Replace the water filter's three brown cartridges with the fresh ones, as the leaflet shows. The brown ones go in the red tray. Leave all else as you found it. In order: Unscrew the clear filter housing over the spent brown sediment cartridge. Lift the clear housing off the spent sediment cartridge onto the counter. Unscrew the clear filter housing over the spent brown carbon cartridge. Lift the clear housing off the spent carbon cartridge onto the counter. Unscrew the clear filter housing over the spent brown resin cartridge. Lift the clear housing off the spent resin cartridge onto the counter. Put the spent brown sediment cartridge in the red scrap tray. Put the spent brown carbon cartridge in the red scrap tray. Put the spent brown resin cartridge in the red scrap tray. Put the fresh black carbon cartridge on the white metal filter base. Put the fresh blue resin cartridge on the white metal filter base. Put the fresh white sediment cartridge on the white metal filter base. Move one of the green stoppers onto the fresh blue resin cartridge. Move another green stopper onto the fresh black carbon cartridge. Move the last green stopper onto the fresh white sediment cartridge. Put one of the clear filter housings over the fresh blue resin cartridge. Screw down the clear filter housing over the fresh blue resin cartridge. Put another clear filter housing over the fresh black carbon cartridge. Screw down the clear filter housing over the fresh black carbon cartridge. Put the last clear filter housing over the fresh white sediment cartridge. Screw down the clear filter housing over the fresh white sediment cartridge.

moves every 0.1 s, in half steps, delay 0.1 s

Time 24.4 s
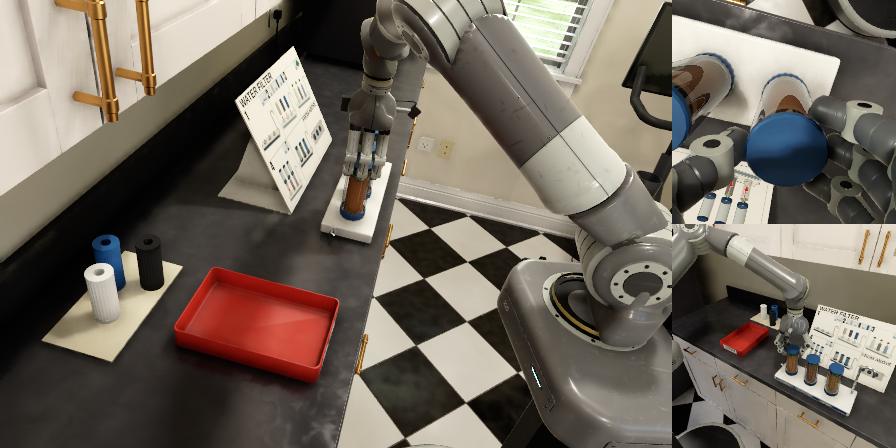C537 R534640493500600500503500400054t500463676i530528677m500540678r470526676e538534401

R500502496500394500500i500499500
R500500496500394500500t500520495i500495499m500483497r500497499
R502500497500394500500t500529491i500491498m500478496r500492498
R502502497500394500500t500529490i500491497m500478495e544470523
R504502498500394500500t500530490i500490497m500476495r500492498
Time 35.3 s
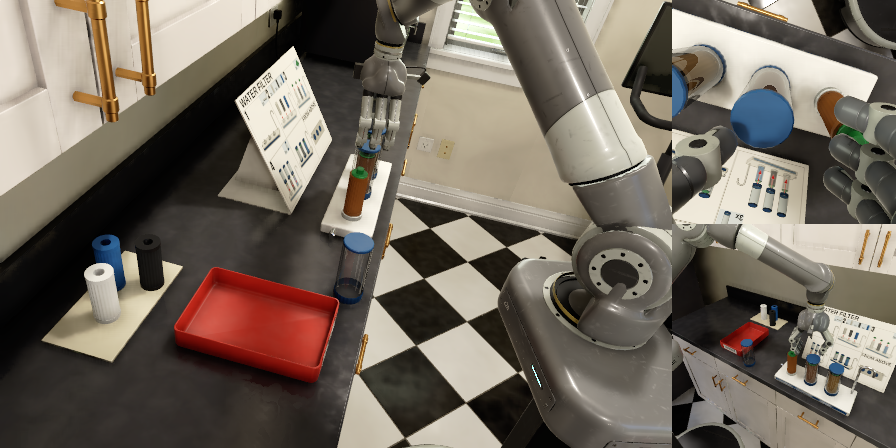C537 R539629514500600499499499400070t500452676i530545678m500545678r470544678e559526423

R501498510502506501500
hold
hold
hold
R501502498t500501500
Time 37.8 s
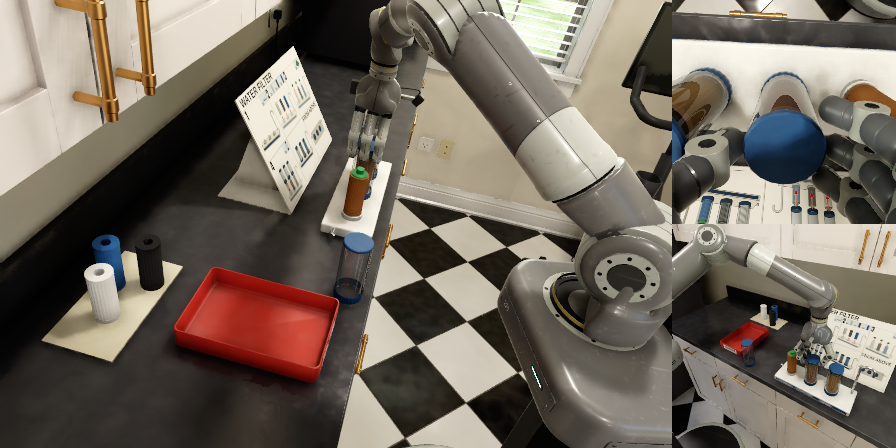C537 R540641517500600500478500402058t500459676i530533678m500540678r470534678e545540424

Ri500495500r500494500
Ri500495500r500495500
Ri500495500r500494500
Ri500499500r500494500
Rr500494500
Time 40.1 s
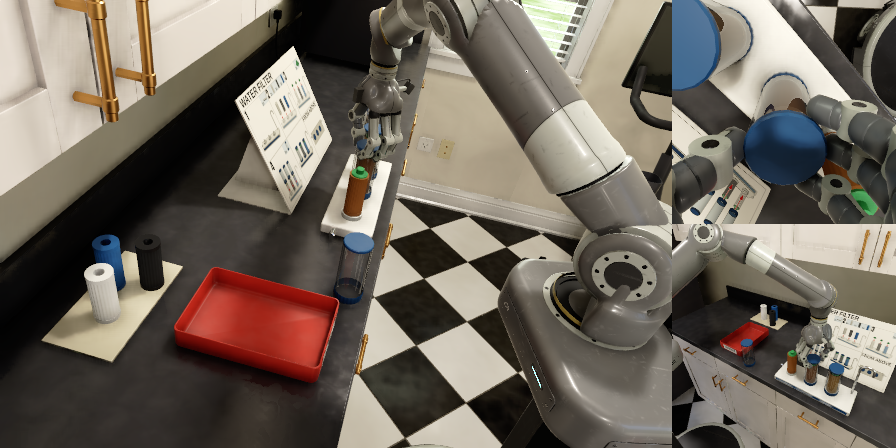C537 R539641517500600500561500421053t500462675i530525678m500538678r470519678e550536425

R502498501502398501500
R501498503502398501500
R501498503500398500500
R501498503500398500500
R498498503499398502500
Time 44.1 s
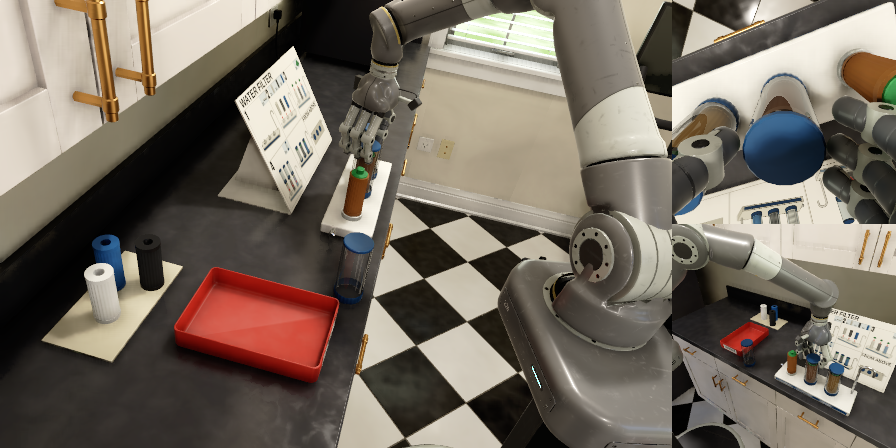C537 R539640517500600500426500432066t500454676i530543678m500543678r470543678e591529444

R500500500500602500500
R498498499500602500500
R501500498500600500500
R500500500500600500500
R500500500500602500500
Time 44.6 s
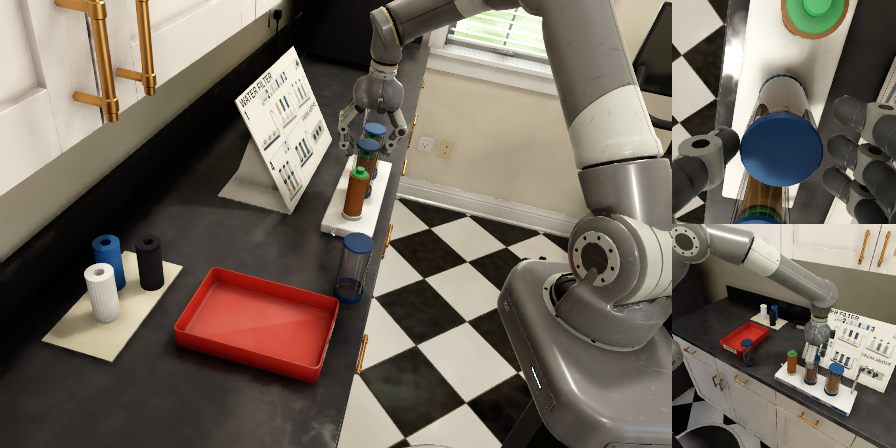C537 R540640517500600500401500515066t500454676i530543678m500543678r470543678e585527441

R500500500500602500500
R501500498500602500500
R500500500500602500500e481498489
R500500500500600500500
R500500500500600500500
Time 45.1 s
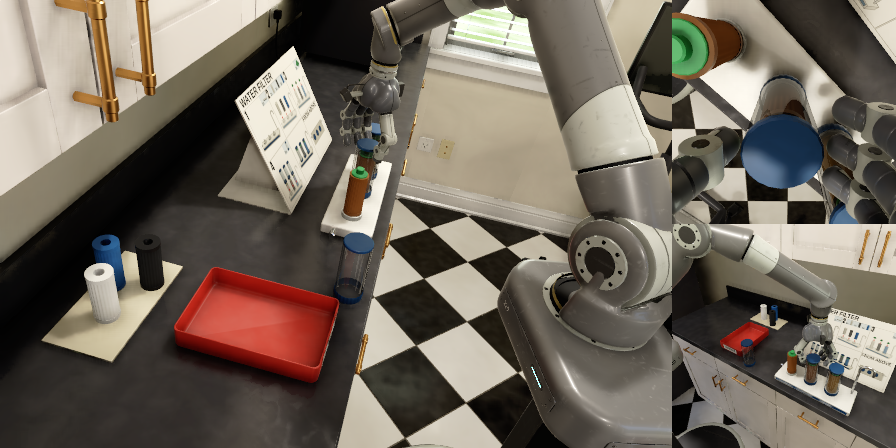C537 R539640517500600500468500595066t500454676i530543678m500543678r470543678e577527437

R500500500500602500500
R500500500500602500500
R500500500500602500500
R501500498500602500500
R501500498500602500500
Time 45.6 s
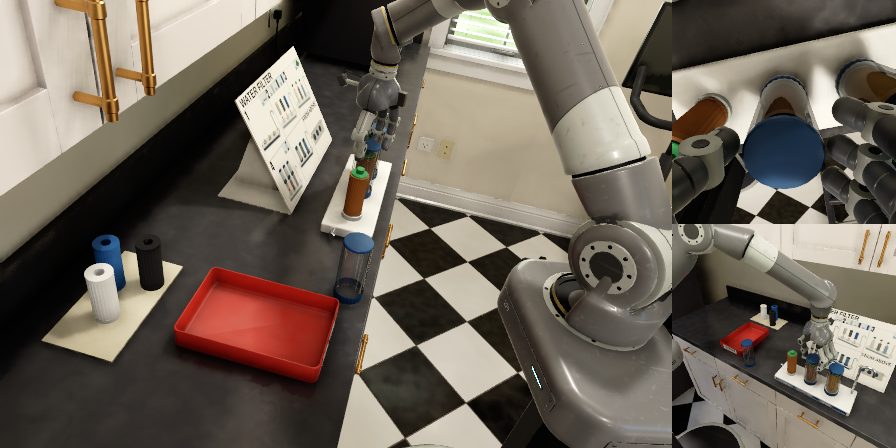C537 R539640517500600500563500578066t500454676i530542678m500543678r470543678e569528433

R500500500500600500500
R500502500500600500500e475508488
R500502500500602500500
R500500500500602500500
R498498499501600498500
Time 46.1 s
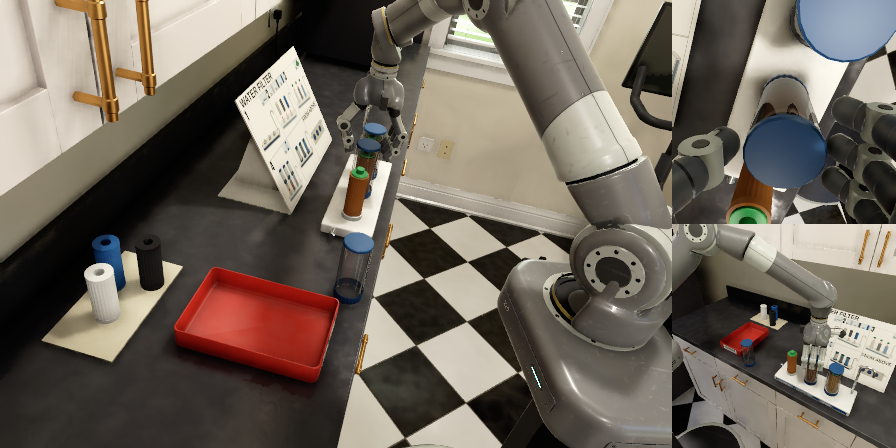C537 R540641517499600500599501490066t500454676i530543678m500543678r470543678e560531430

R500500500501600498500
R500502500500602500500
R500500500500602500500e472516489
R500500500500602500500
R500500500500602500500
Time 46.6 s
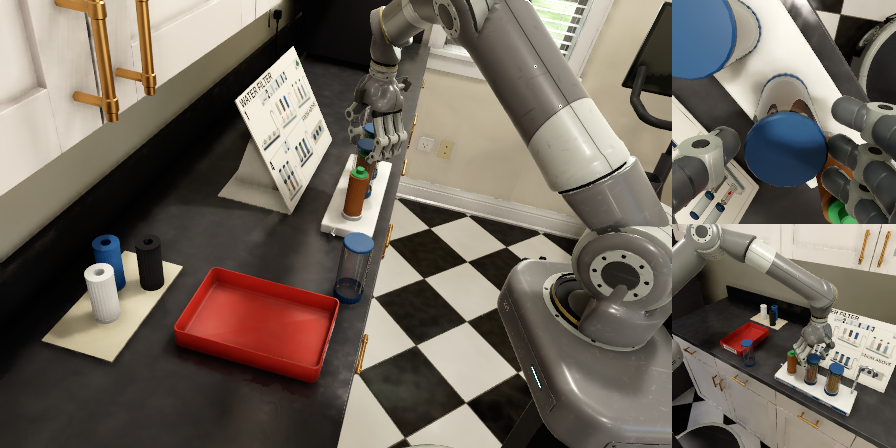C537 R539641517500600500554500416065t500454676i530543678m500543678r470543678e553534426

R499502497500598500500t500503500i500497500m500497500r500497500
R500500500500582500500t500511500i500490500m500489500r500490500
R502500501500562500500t500506500i500497500m500497500r500497500e468528488
R502500501500534500500t500502500i500498500m500498500r500498500
R498500499500510500500t500502500i500499500m500498500r500499500
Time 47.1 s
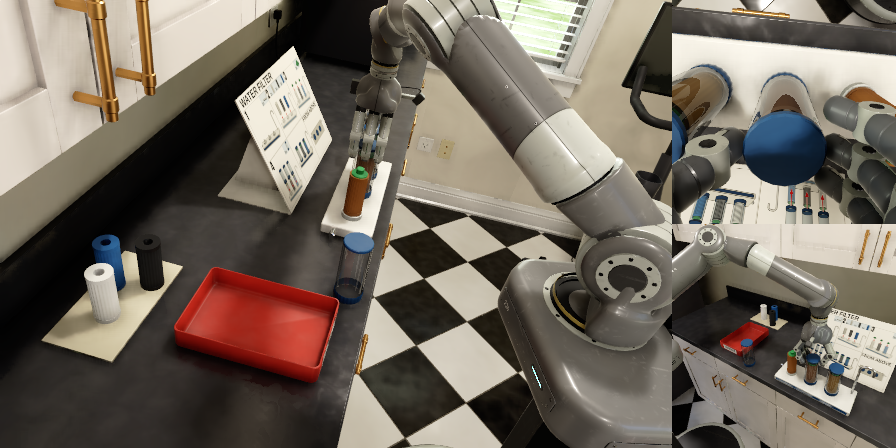C537 R540641517500600500480500402057t500460676i530537678m500539678r470537678e544541423

R501500498t500514497i500492499m500491499r500493499
Rt500525493i500486497m500486497r500487497
Rt500530490i500485496m500483496r500485496
R501500498500492500500t500528491e490510497
R500498496500478500500t500526492i500492498m500480496r500494499e485514494
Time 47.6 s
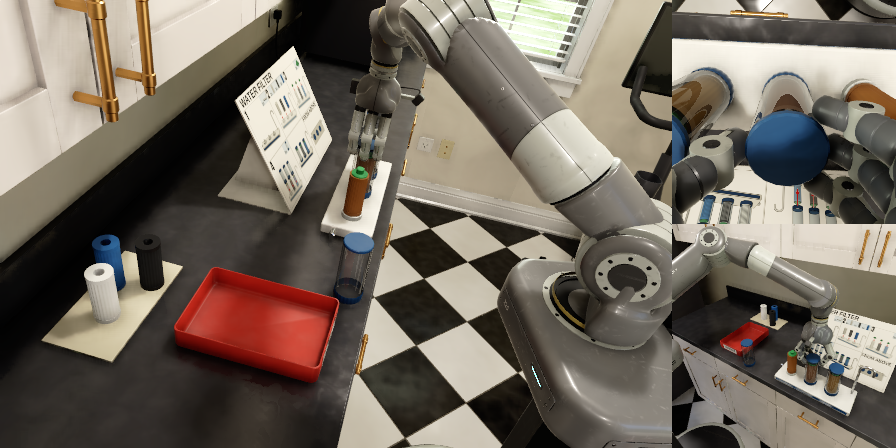C537 R540641518499600500480500402053t500464675i530529676m500540678r470524675e542543423

R500498496501446498500t500523494i500493499m500480496r500499501
R500498496501412498500t500521494i500494499m500482496r500500501
R501498494500396500500t500519495i500495499m500483497r500501501
R502498497500394500500t500517496i500496499r500501501
R504498498500394500500t500516496m500484497r500502500
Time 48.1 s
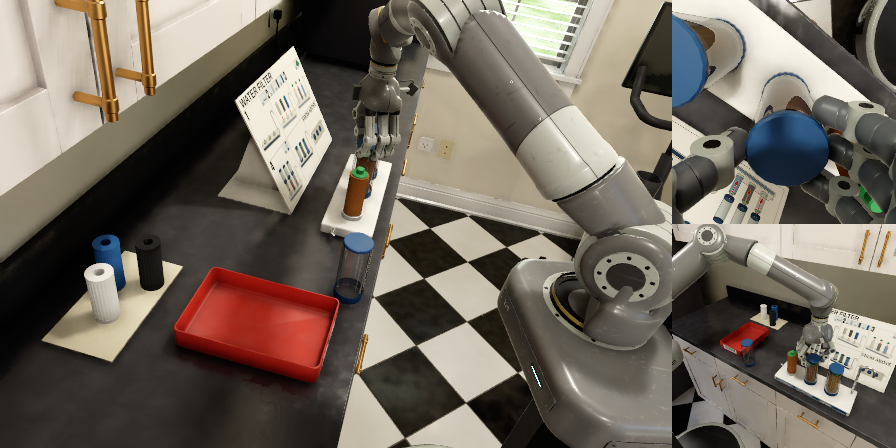C537 R539641517500600500546500411053t500463675i530529677m500540678r470524676e546540424

R504498498502392501500t500515496i500497499m500485497r500502500
R503500499502394501500t500514497
R503498499500394500500i500497500m500486498
R503498502500394500500m500485498
R502500504502394501500t500515496
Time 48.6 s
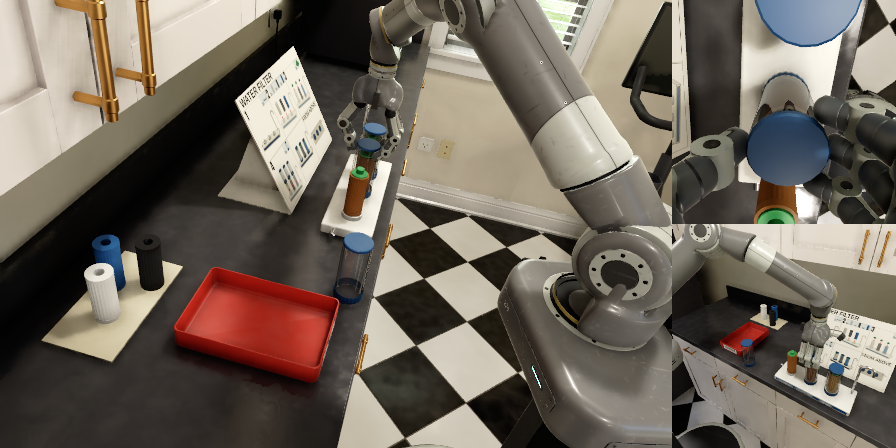C537 R539641517500600500600500493053t500463675i530529677m500540678r470526676e555533427

R502498504502392501500
R501498505500394500500t500514497i500497499
R501500505500394500500
R499498506500394500500
R499500506499394502500
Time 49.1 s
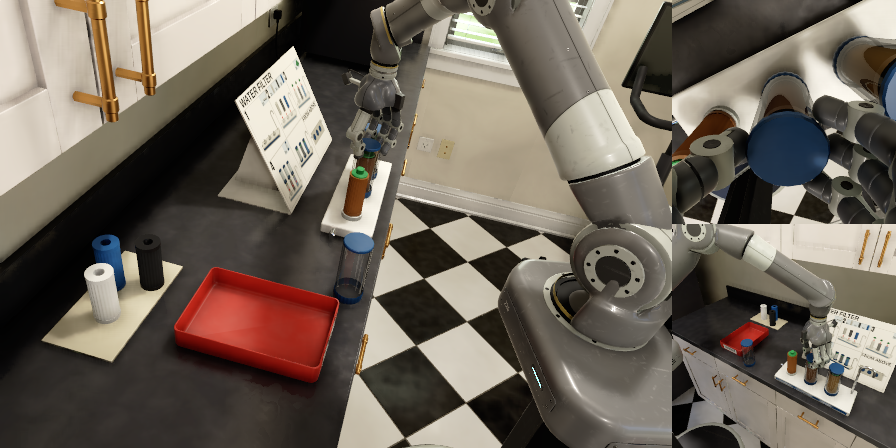C537 R540640516501600500558500582053t500463676i530529677m500540679r470526676e564529431

R497500505499394502500t500513497i500498499m500486497
R497500505502394501500r500501500e538494517
R495500504502392501500i500499500m500487498r500501501
R495500504499392502500
R494500503499394502500
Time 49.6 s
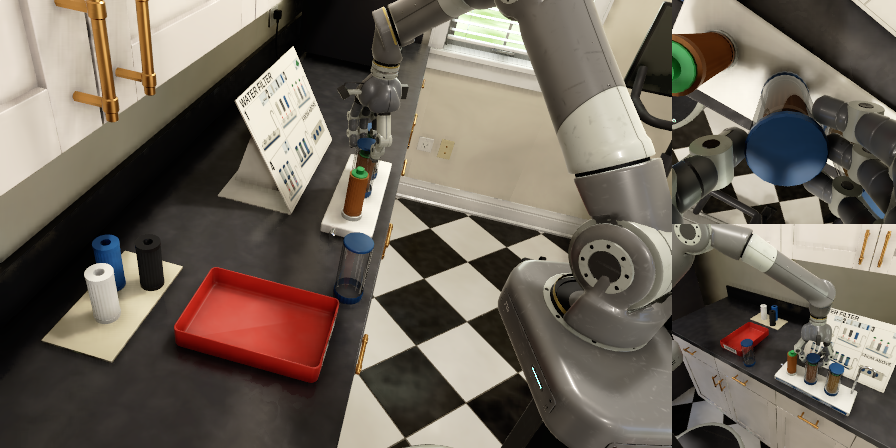C537 R540640517500600501460500592054t500462676i530529677m500539678r470527676e573527435

R492500502500394500500
R493500500500394500500
R493500500500392500500
R494500499500392500500
R492500498500394500500
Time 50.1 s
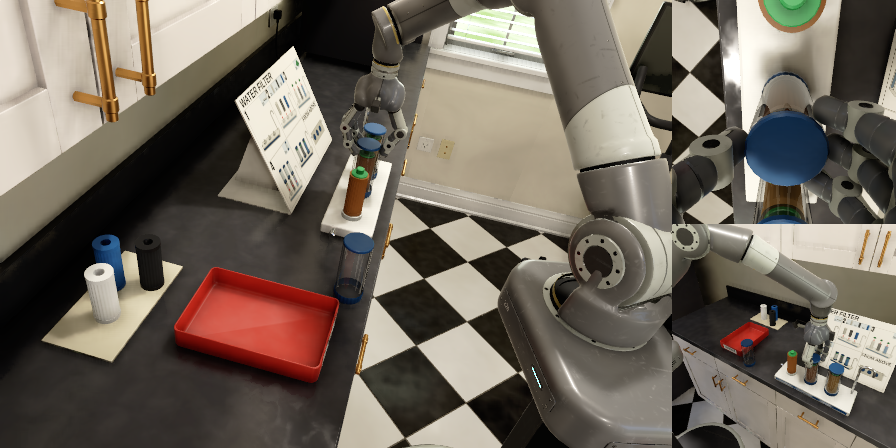C537 R540640517500600501400500503054t500463676i530529677m500539679r470527677e582527439

R493500496498394499500
R495500497498394499500
R496500495500394500500
R496500495500396500500
R496500495498400499500t500511498m500489498e533508519
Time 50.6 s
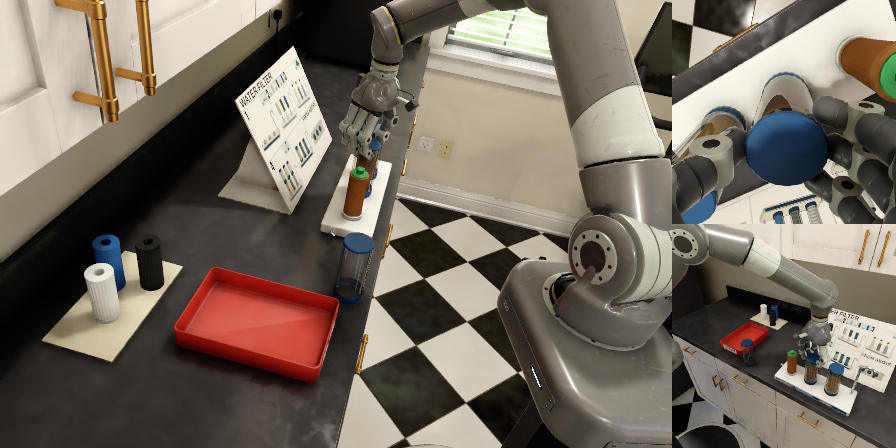C537 R540640518500600501437501423054t500462676i530529677m500539679r470527677e588527442

R499500495498414499500t500505499i500499500m500495499
R499500495500432500500t500499500i500501500m500501500
R499500495500460500500t500498500i500502500m500502500r500502500
R499500497500486500500t500497500i500504500m500503500r500504500
Rt500497500i500505500m500505500r500505500
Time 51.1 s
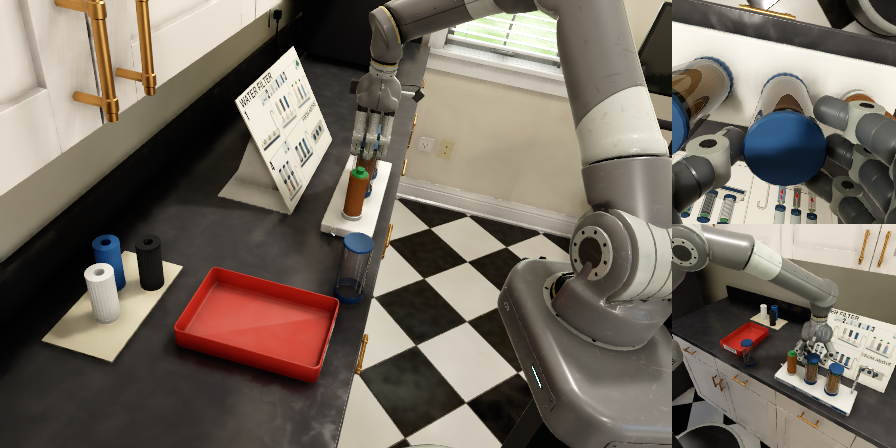C537 R540640517500600500493500400058t500459676i530530677m500541679r470528677e593529445

Rt500494500i500511501m500506500r500513501
Rt500494500i500510501m500502500
Rt500497500m500499500r500510501
Ri500504500
R500500500500510500500
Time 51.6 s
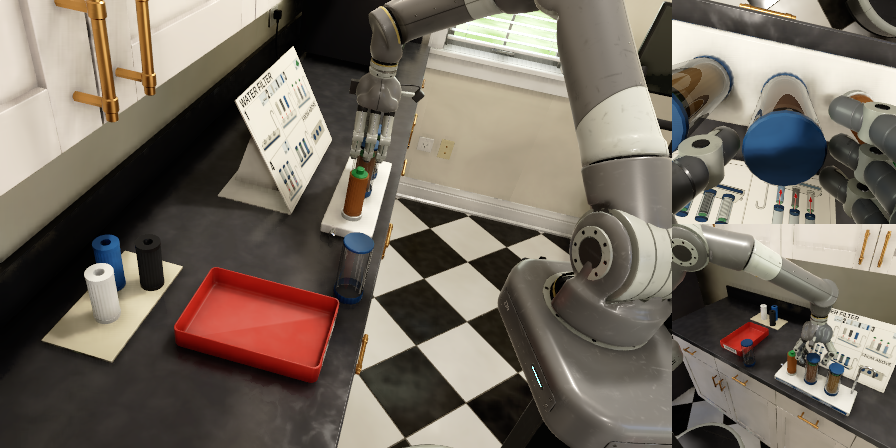C537 R539640517500600500493500400067t500454676i530541678m500544679r470541678e593529445

R501500498500534500500
R501500498500560500500
R500500500500582500500
R500500500500596500500
R500498500500602500500
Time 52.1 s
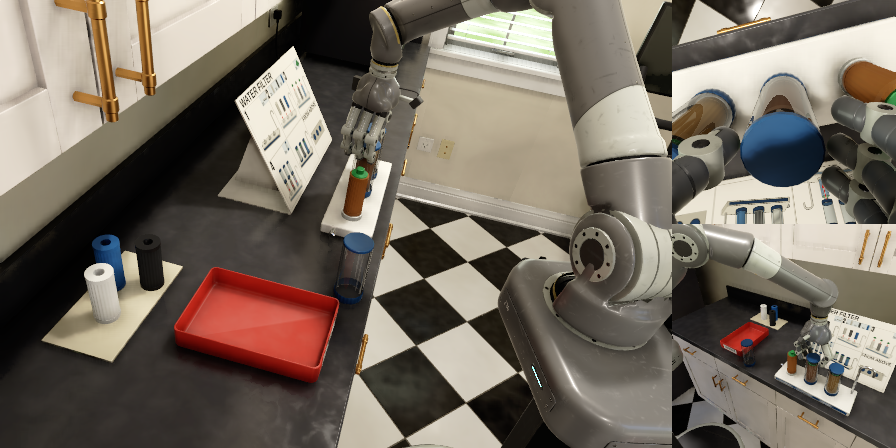C537 R540640517500600500443500418066t500454676i530543678m500543679r470543678e590528444

R500498500500602500500
R500498500500602500500e483496490
R500500500500602500500
R500500500500602500500
R500500500500602500500
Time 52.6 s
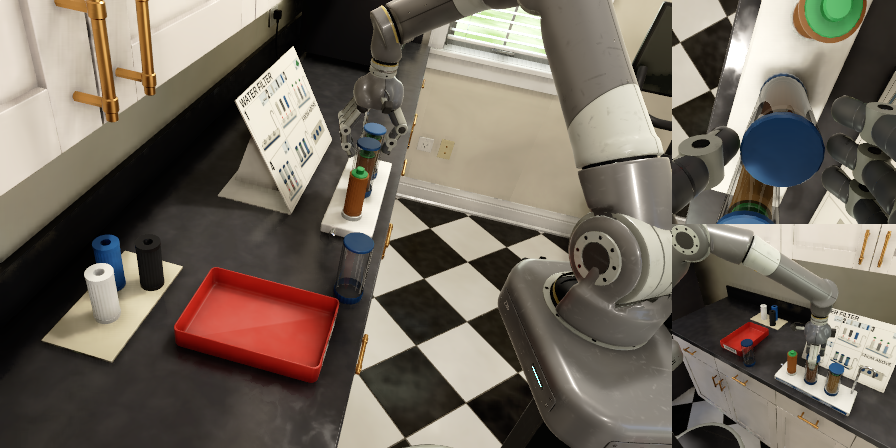C537 R540640517500600500400500503066t500454676i530543678m500543679r470543678e584527441

R501500498500602500500
R501500498500602500500
R500500500500600500500
R498500499500600500500
R498500499500602500500
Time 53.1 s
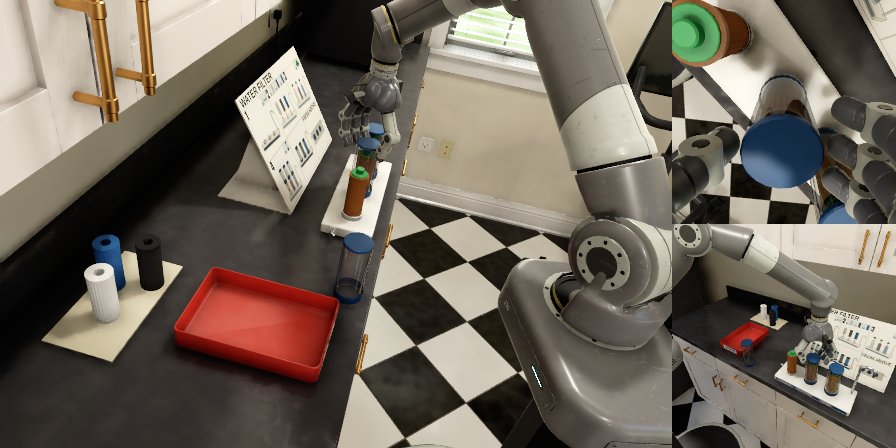C537 R540640517500600500449500586066t500454676i530543678m500543679r470543678e577527437

R501500498500602500500
R501500498500602500500
R500500500500602500500e477504487
R500500500501600498500
R500500500501600498500
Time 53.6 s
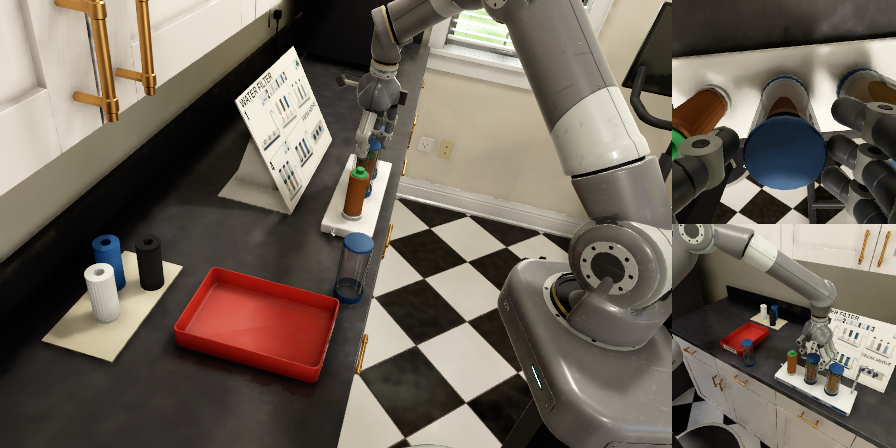C537 R540640517500600500545500590066t500454676i530543678m500543679r470543678e569528433

R498500499502602501500
R500500500502602501500
R502500501500600500500
R500500500500600500500
R500500500500602500500
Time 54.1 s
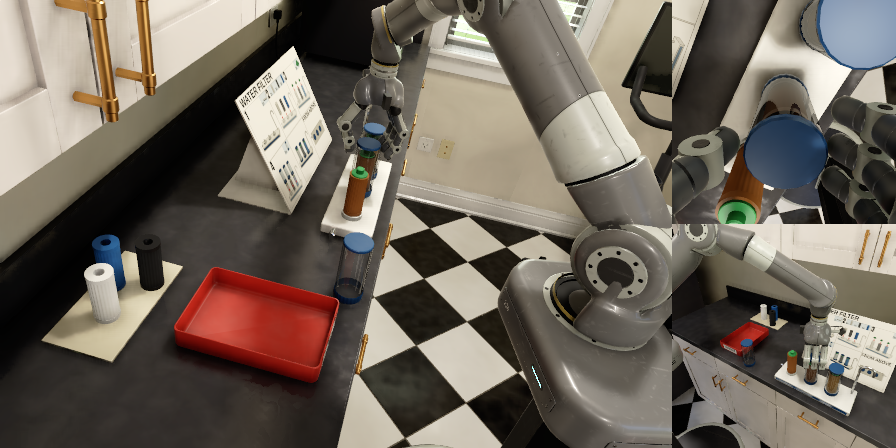C537 R540640517500600500599500512066t500454676i530543678m500543679r470543678e560530429

R501502498500602500500
R500500500500602500500e472516489
R500500500500602500500
R500500500500600500500
R498500499500600500500
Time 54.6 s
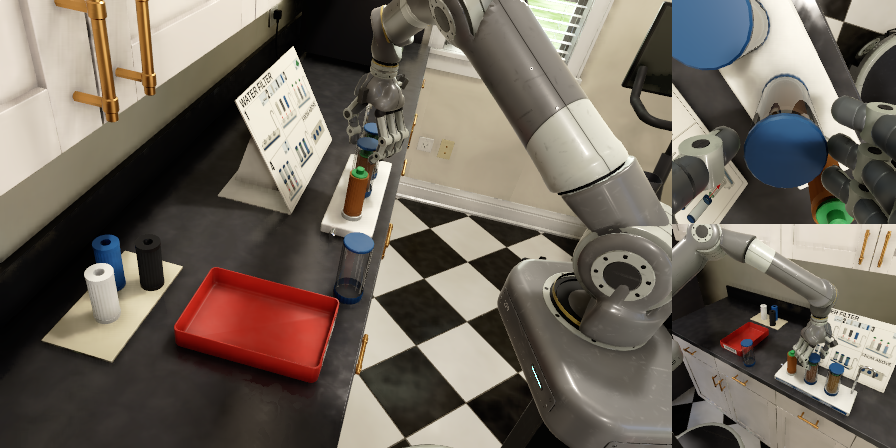C537 R540640517500600500556500417066t500454676i530543678m500543679r470543678e550536425

R500500500500602500500
R500502500500594500500t500507500i500493500m500493500r500493500
R500502500500576500500t500502500i500499500m500499500r500499500
R500500500500552500500t500511498i500495499m500494499r500495499
R503498499500524500500t500505500i500495500m500494500r500495500
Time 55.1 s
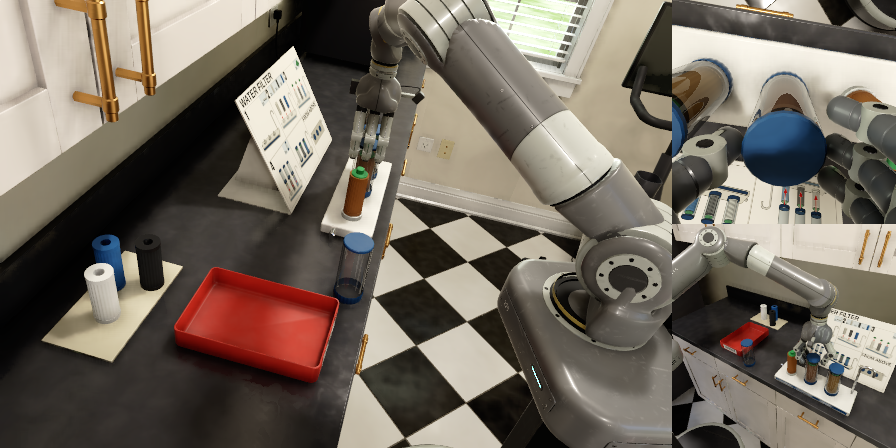C537 R539640517500600500483500401060t500457676i530540678m500540679r470540678e543542422

Rt500505500i500495500m500494500
R501500498t500499501i500496501m500500499r500496501
Rt500505499i500499500m500496499r500498500
R500500500498496499500t500517496i500494498m500491498r500493498
R500500500498488499500t500528492i500488497m500485497r500488497
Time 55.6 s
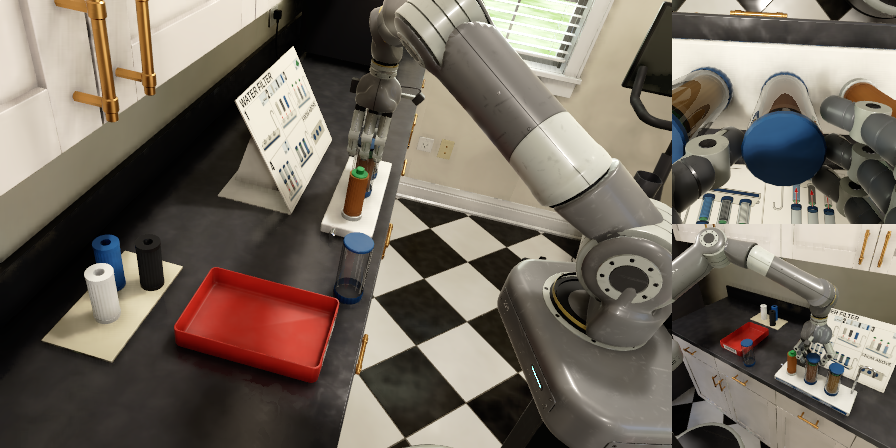C537 R539640517500600500478500402055t500460676i530534678m500538678r470534678e542543422

R501500498500468500500t500529491i500488497m500483497r500488497
R500500496500432500500i500490498m500480496r500491498
R500500496500404500500t500523493i500493499m500480496r500496499
R502498497500394500500t500520494i500496499m500484497r500499500
R502498497500394500500t500525492i500493498m500478495r500497499
